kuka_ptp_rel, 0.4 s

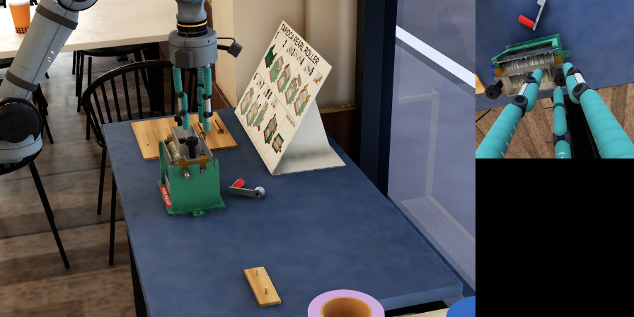R joints 8 -18 26 81 -25 86 135, 599 51 213, 0 0 -100, 50 -86 0, 38. Torso joints 723. Base. Camera 317 -1519 880, 21 88 -43, 97 -24 -4

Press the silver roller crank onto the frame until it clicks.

PTP_REL {A1 -5.79, A2 5.52, A3 18.63, A4 -28.36, A5 -5.25, A6 12.70, A7 -16.78}
GRIP(43.2)
